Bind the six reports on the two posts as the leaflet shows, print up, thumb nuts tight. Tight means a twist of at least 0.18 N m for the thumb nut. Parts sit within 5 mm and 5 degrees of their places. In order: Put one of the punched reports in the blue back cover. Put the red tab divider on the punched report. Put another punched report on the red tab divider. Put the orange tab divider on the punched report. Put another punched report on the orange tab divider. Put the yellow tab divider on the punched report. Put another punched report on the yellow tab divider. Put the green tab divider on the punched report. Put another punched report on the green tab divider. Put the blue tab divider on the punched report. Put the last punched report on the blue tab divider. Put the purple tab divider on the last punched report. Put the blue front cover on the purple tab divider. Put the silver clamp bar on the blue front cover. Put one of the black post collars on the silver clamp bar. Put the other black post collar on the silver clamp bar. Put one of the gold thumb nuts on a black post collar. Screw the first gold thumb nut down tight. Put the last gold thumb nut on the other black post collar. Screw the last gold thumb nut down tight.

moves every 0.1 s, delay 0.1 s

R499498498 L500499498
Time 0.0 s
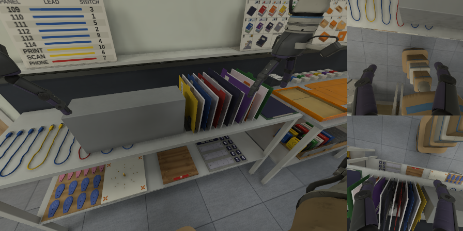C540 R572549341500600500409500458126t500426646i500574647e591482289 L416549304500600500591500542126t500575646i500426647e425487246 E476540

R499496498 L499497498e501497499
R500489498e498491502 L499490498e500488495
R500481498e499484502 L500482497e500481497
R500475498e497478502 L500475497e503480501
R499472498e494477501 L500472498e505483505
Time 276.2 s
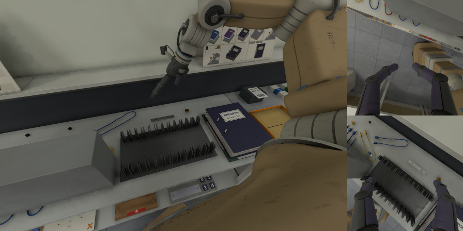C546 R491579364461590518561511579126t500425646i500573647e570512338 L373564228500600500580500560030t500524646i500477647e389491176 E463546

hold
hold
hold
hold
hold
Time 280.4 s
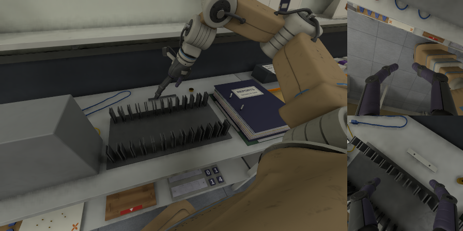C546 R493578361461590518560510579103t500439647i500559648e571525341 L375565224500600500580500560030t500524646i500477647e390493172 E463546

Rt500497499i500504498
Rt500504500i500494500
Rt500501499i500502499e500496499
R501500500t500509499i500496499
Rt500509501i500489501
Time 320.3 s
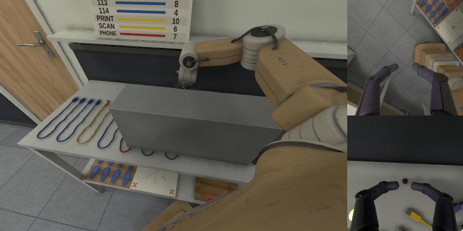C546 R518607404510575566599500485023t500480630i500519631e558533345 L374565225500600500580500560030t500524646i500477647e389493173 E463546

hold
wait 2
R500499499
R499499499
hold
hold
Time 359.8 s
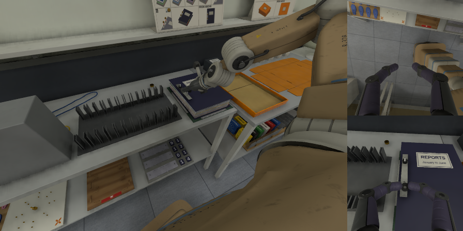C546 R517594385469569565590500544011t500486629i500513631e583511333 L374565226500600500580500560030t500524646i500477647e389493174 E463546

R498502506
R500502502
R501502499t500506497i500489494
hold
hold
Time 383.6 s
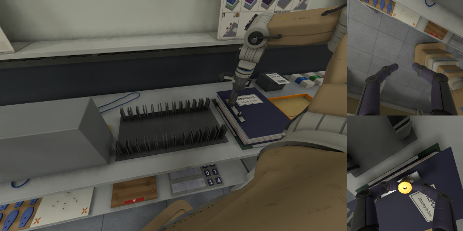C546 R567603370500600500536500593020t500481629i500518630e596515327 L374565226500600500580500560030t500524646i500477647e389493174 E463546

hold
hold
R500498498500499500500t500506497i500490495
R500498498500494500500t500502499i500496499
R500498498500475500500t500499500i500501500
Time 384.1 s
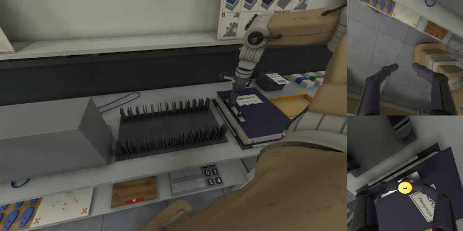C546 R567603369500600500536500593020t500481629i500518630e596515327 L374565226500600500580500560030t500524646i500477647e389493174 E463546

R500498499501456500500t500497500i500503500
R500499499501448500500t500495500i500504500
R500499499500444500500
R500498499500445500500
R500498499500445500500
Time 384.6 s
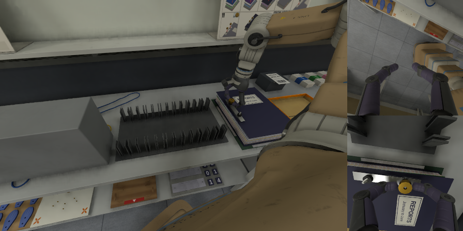C546 R567603370500600500452500588030t500476629i500523630e594511327 L374565226500600500580500560030t500524646i500477647e389493174 E463546

R501498499501445500500i500501500
R500498498501445500500
R500498498500446500500
R500499499500445499500
R500499499500445500500
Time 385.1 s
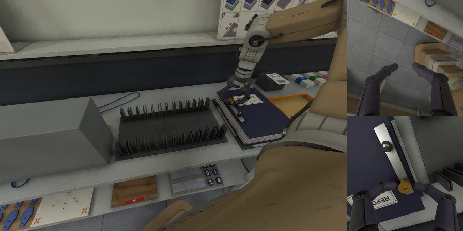C546 R567603370500600500400500504031t500476629i500524631e591507326 L374565226500600500580500560030t500524646i500477647e389493174 E463546

R500498499500444500500t500500501
R501498499501445500500
R501498498500446500500
R500498499500445500500
R500499499501444500500
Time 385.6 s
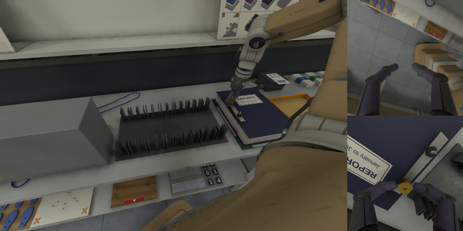C546 R567603370500600500446500416032t500476630i500524631e587502326 L374565226500600500580500560030t500524646i500477647e389493174 E463546

R500499499501444500500e486489500
R500498499500444500500
R500498499500445500500
R501498499500446500500e496498500
R501498499500445500500e501501500
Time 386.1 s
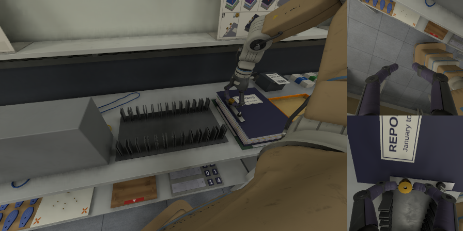C546 R567603370500600500545500411032t500476630i500524631e581497325 L374565226500600500580500560030t500524646i500477647e389493174 E463546

R500499499500444500500
R500499499501445500500e498500501
R500498499501446500500e501501500
R501498499500445500500e501501501
R501499498500445500500e498500502
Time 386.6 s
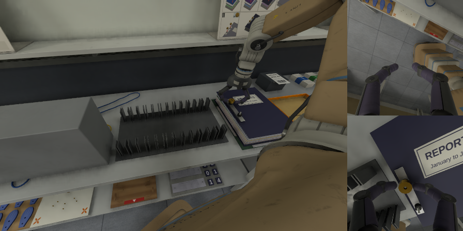C546 R567603370500600500600500494032t500476630i500524631e581497325 L374565226500600500580500560030t500524646i500477647e389493174 E463546

R500499499500445500500e498501501
R500498499500449500500
R500498499500468500500
hold
hold
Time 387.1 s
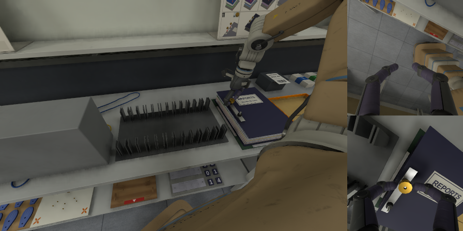C546 R567602370500600500573500568032t500476630i500524631e580496325 L374565226500600500580500560030t500524646i500477647e389493174 E463546

R501499499500500500500
hold
hold
R500498499500501500500t500505500i500495500
R500498499500506500500
R500498499500526500500t500504500i500495500
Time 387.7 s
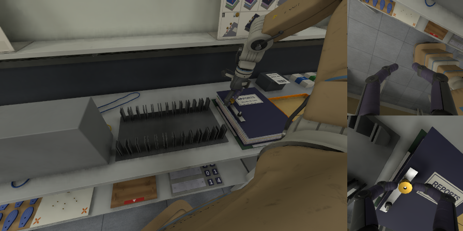C546 R567602370500600500576500565025t500479630i500520631e580496325 L374565226500600500580500560030t500524646i500477647e389493174 E463546

R500499499500546500500t500503500i500495500
R500499499501555500500t500499499i500497499
R500499498500557500500t500502497i500492496
R500499498500558500500t500506496i500488493
R500499499500558500500t500507496i500487493
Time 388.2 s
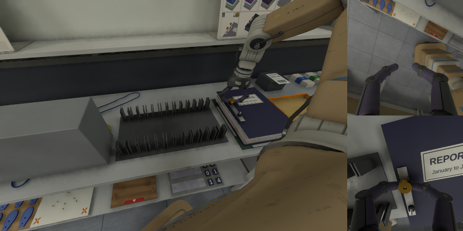C546 R567603369500600500596500473021t500480629i500518630e586501325 L374565226500600500580500560030t500524646i500477647e389493174 E463546

R500498499500557500500t500509497i500486494
R500498499500558500500
R500498499500556500500
R500498499500558500500t500508496i500486493
R500498499500558500500
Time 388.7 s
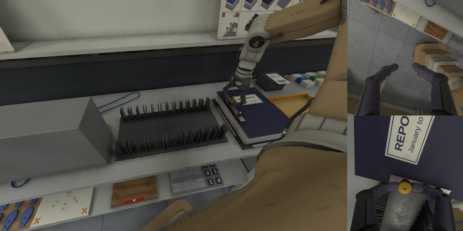C546 R567603370500600500533500406020t500481630i500517630e590505326 L374565226500600500580500560030t500524646i500477647e389493174 E463546

R500498499500557500500
R500499499500557500500
R500499499500557500500
R500498499500558500500
R500498499500557500500
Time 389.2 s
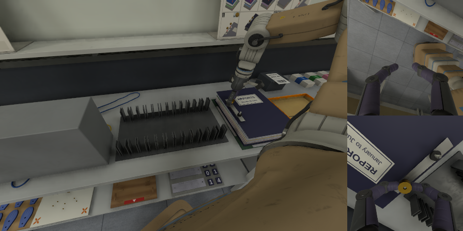C546 R567603370500600500432500426020t500481629i500517630e594510326 L374565226500600500580500560030t500524646i500477647e389493174 E463546

R501498499500558500500
R501499499500557500500
R500499499500558500500e499501502
R500498499500558501500
R501498499500557501500e498499501
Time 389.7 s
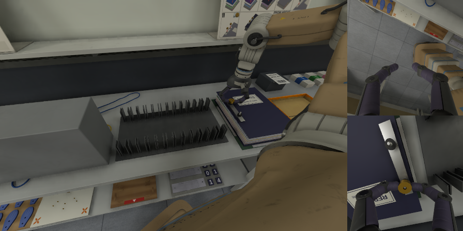C546 R567603370500600501406500535020t500481629i500517630e596514327 L374565226500600500580500560030t500524646i500477647e389493174 E463546

R501499498499557500500
R500499498500557500500e498499501
R501498499500558500500
R501498498500557501500
R500499498500554501500
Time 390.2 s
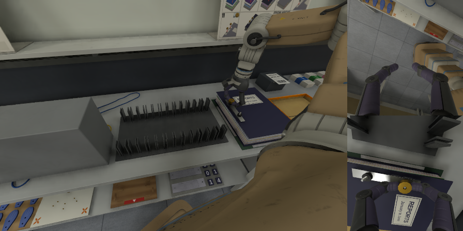C546 R567603370500600500476500597020t500481629i500517630e595514327 L374565226500600500580500560030t500524646i500477647e389493174 E463546

R500498498500534500500
R501498498500512500500
hold
hold
R500498498500498500500t500506498i500489495
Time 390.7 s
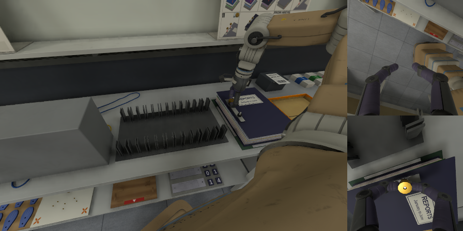C546 R567603370500600500517500598020t500481629i500517630e596517327 L374565226500600500580500560030t500524646i500477647e389493174 E463546

R500498498500494500500t500502499i500496498
R500498498501474500500t500499500i500501500
R500499498501453500500t500497500i500503500
R500499499500444499500t500495501i500504500e492488500
R500498499500443499500t500495500i500505500
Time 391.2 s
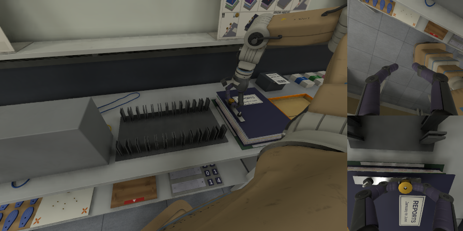C546 R567603370500600500470500595025t500479630i500521631e596515327 L374565226500600500580500560030t500524646i500477647e389493174 E463546

R500498499500442500500t500497500
R500498499500443501500i500502500
R500498499500442500500
R500498499500443500500
R500499498500443500500
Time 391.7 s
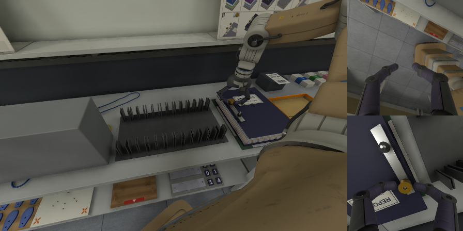C546 R567603370500600499400500508033t500475630i500524631e592508327 L374565226500600500580500560030t500524646i500477647e389493174 E463546

R500498499501443500500
R500498499501444500500
R500498499500442500500
R500498499500443500500
R501498499500443500500
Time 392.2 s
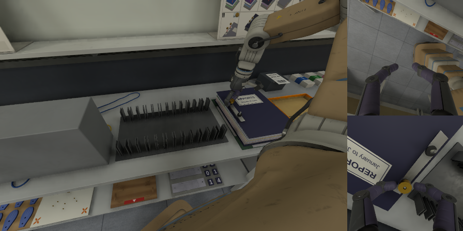C546 R567603370500600500437500423033t500475630i500524631e589504326 L374565226500600500580500560030t500524646i500477647e389493174 E463546

R501499498500442500500
R500499498501442500500e487489500
R500498499501443500500
R500498499500444500500
R501498499500443500500e492496501
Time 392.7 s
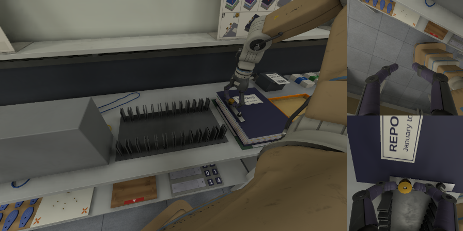C546 R567603370500600500539500408033t500475630i500524631e583499325 L374565226500600500580500560030t500524646i500477647e389493174 E463546

R501498499500443500500
R500498499500443500500e499500501
R500499499500443500500e503503501
R501499499501443501500
R501499499500443500500e499500500
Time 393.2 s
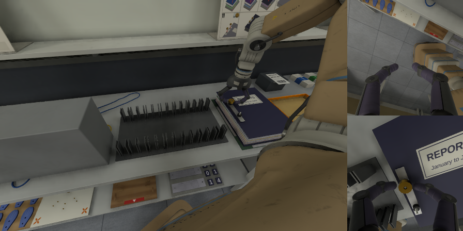C546 R567603370500600500600500501033t500475630i500524631e581497325 L374565226500600500580500560030t500524646i500477647e389493174 E463546

R500498499500443500500
R500499499500446500500
R500498498500466500500
R500498499500489500500
hold
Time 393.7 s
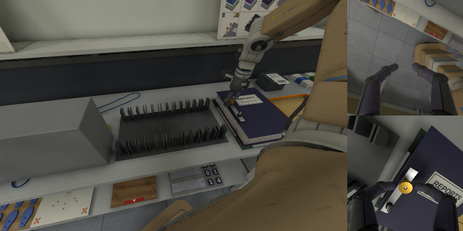C546 R567603369500600500574500567033t500475630i500524631e579496325 L374565226500600500580500560030t500524646i500477647e389493174 E463546

hold
Rt500506500i500495500
R500499499500506500500
R501499499500526500500i500495500
R501498499501546500500t500502500i500495500
R501498499501555500500t500499499i500497498
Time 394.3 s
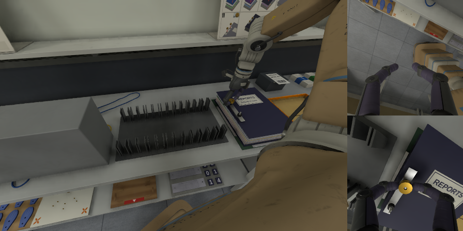C546 R567603370500600500589500546024t500480630i500520631e581497325 L374565226500600500580500560030t500524646i500477647e389493174 E463546

R500499498500557500500t500503497i500492495
R500499499500557500500t500507496i500487493
R500498499500558500500t500508496
R500498499500557500500t500509496i500486494
R500498499500556500500
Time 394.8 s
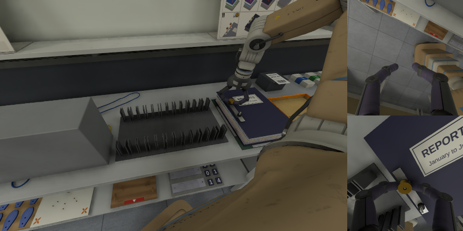C546 R567603370500600500583500445021t500480629i500518630e587502326 L374565226500600500580500560030t500524646i500477647e389493174 E463546

R500498499500558500500
R500498499500558500500
R500498499500558500500
R500498499500557500500
R500498499500557500500
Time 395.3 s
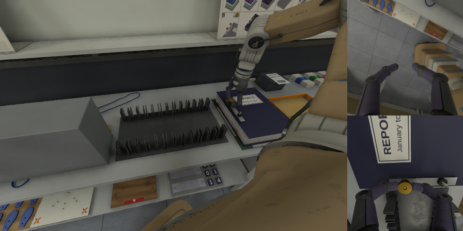C546 R567603370500600500490500400021t500481629i500518630e592508326 L374565226500600500580500560030t500524646i500477647e389493174 E463546

R500498499500557500500
R500498499500558500500
R500498499500556500500
R501498499500557500500
R501498499500557500500
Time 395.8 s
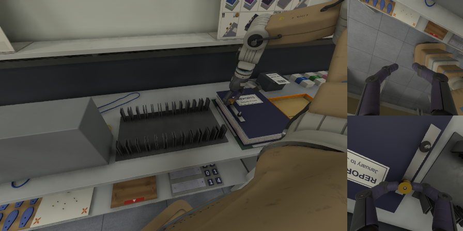C546 R567603370500600500408500461021t500481629i500518630e594513327 L374565226500600500580500560030t500524646i500477647e389493174 E463546

R500498498500558500500
R500498498500557500500e500502501
R500499499500557501500
R500498499500558501500e498499501
R501498498500558500500
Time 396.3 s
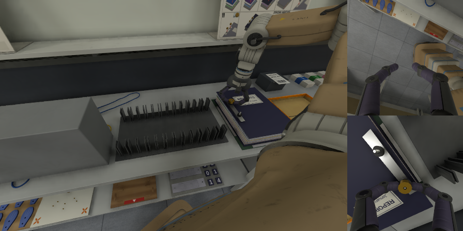C546 R567603370500600500415500553020t500481629i500518630e595515327 L374565226500600500580500560030t500524646i500477647e389493174 E463546

R500498498500557500500e497497501
R500498498500558500500
R500498498500553500500
R500498498500533500500
hold
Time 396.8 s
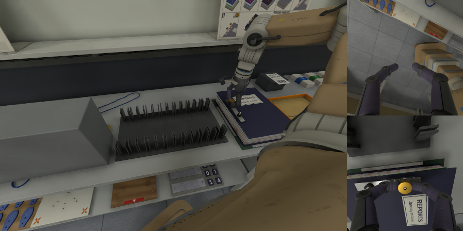C546 R567604370500600500511500599020t500481629i500518630e595515328 L374565226500600500580500560030t500524646i500477647e389493174 E463546

hold
hold
Rt500504498i500493497
R500498499500495500500t500499500i500499500
R500498499500475500500t500498500i500502500
R500498498501454500500t500496500i500504500
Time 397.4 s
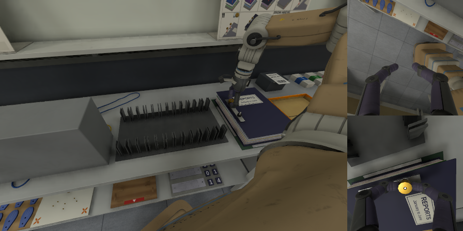C546 R567604370501600500507500600022t500480629i500519631e595515328 L374565226500600500580500560030t500524646i500477647e389493174 E463546

R500499498501444500500t500496501i500504500
R500499499500442500500t500497500
R501498499500443500500i500502500
R501498499500443500500
R500498498500444500500e490488500
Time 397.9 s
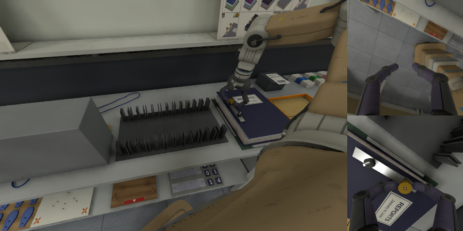C546 R567604370500600500418500557031t500476629i500523631e594511327 L374565226500600500580500560030t500524646i500477647e389493174 E463546

R500498499500442500500
R500498499500443500500
R500498499500442500500t500500501
R500499498500443500500
R500499499501443500500
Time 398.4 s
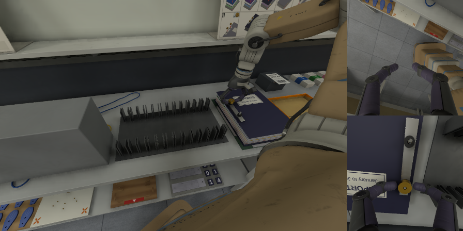C546 R567603370500600500411500454032t500475630i500524631e589505326 L374565226500600500580500560030t500524646i500477647e389493174 E463546

R500498499501443500500
R501498499500443500500
R501498499500443500500
R500498499500442500500
R500498498501443500500
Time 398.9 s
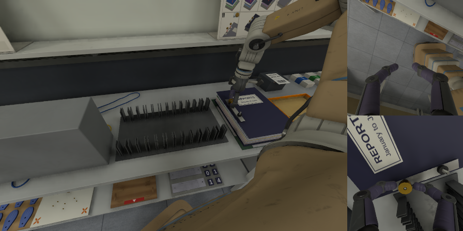C546 R567603370500600500487500401032t500476630i500524631e585501326 L374565226500600500580500560030t500524646i500477647e389493174 E463546

R500499498501443500500
R500498499500443500500e492496501
R501498499500444500500e497500502
R501499499500443500500e499500501
R500499499500443500500e499501501
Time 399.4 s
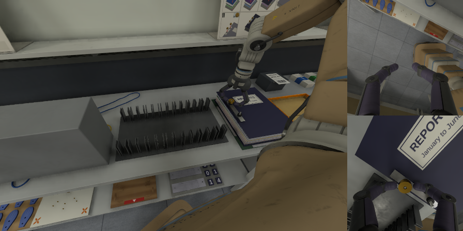C546 R567603369500600500587500450032t500476630i500524631e581498326 L374565226500600500580500560030t500524646i500477647e389493174 E463546

R500498499500443500500e499501501
R500498499500444500500e498500501
R500499499500442500500
R500499499500446500500
R501498499500466501500
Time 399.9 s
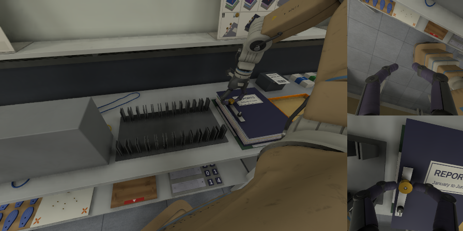C546 R567604369501600500585500552032t500476630i500524631e579496326 L374565226500600500580500560030t500524646i500477647e389493174 E463546

hold
hold
hold
Rt500505500i500495500
R500499499501506500500
